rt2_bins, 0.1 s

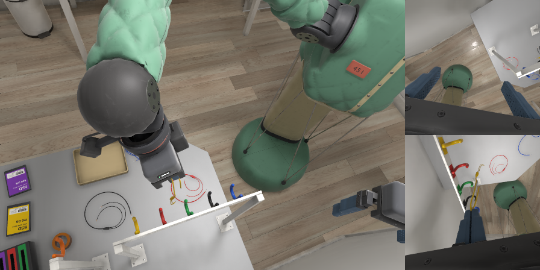R 777 -452 527, -4 35 -94, -74 -64 -21, 1. L 734 -98 544, 0 0 -100, 0 -100 0, 110. Camera 919 -408 977, -46 -5 -89, -35 93 13

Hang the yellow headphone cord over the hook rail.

0 129 119 120 128 128 128 255 128 128 128 128 128 128 0
